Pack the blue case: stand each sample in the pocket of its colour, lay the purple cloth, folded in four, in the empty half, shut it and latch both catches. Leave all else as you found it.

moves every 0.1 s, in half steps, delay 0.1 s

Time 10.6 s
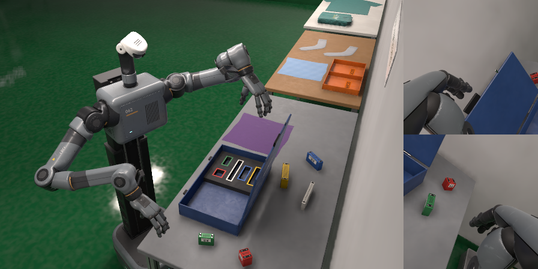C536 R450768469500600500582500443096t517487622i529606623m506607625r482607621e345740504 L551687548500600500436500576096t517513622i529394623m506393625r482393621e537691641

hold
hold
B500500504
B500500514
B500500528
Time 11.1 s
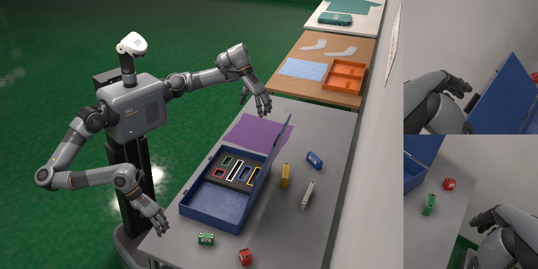C536 R451768469500600500583500444096t517487622i529606623m506607625r482607621e345740504 L551687548500600500435500576096t517513622i529394623m506393625r482393621e537691641

R502500501 L503500503 B500500541
R505500503 B500500552
L503500506 B500500561
R502498502 B500500568
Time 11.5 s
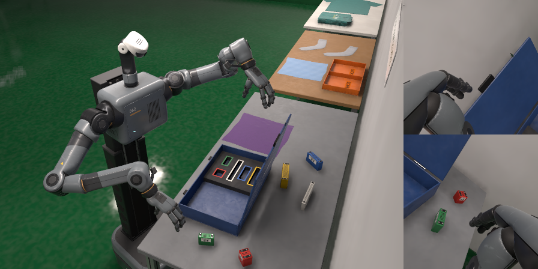C536 R466768474500600500588500453096t517487622i529606623m506607625r482607621e356740497 L557687564500600500427500569096t517513622i529394623m506393625r482393621e533691655

B500500573
R500500502 L498500502 B500500576
B500500577
B500500575
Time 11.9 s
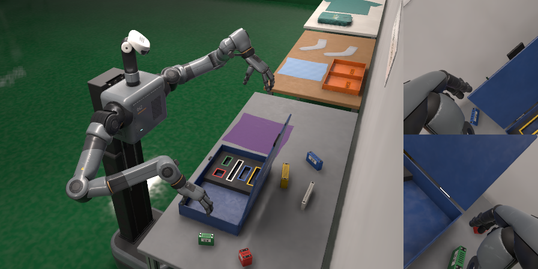C536 R496768491500600500597500476096t517487622i529606623m506607625r482607621e381740488 L562687600500600500413500549096t517513622i529394623m506393625r482393621e519691680

B500500571
B500500566
B500500559
L499498497 B500500548
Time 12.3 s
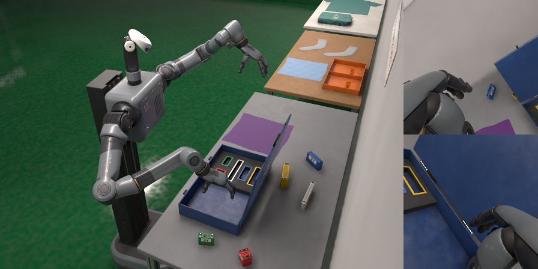C536 R518768512500600499600500497096t517487622i529606623m506607625r482607621e407740484 L560687632500600500405500530096t517513622i529394623m506393625r482393621e500691701

R499500497 B500500536
R497500497 B500500524
L500500496 B500500512
R498500495 L501500494
